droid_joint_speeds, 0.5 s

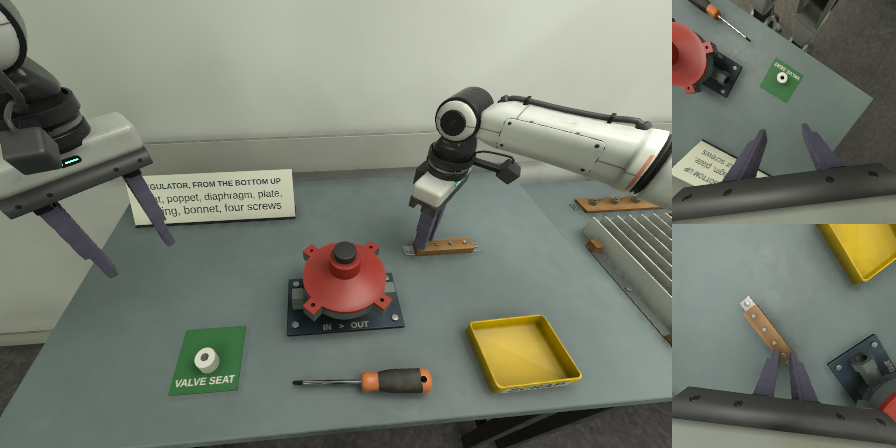R joints 85 31 -91 77 87 -86 -3, 546 -179 39, 0 0 -100, -76 65 0, 19. L joints 117 59 -104 114 -74 93 -82, 403 267 177, 0 0 -100, -70 71 0, 64. Torso joints 367. Base. Head 0 46. Camera 151 0 487, 70 0 -72, 0 -100 0

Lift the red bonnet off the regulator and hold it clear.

[0.29, -0.05, 0.12, 0.21, 0.20, -0.30, 0.26, 0.54, -0.01, 0.00, 0.00, 0.00, -0.01, -0.01, 0.00, 0.50, 0.003, 0.000, 0.000, 0.000, 0.00, 0.00]
